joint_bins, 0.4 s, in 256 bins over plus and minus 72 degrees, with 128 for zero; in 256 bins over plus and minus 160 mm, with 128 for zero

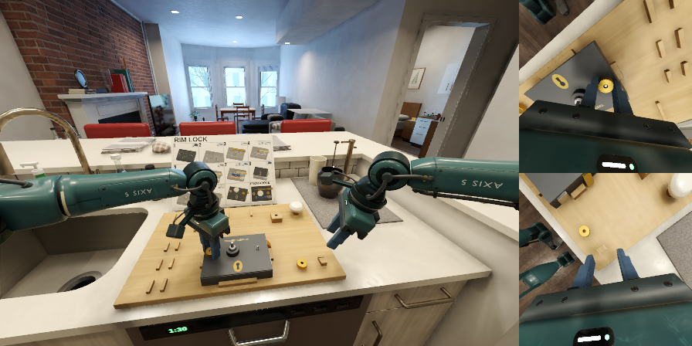R joints 125 62 -123 115 -76 62 -19, 452 -237 1024, 23 25 -94, 90 -42 11, 41. L joints 99 23 -100 88 -81 83 -161, 489 67 976, 1 -1 -100, 71 70 0, 26. Torso joints 396. Base. Camera 121 -12 1358, 90 -11 -41, -13 -99 0

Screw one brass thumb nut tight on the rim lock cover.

128 128 128 128 128 128 128 94 128 128 128 128 128 128 128 94 128 128 128 128
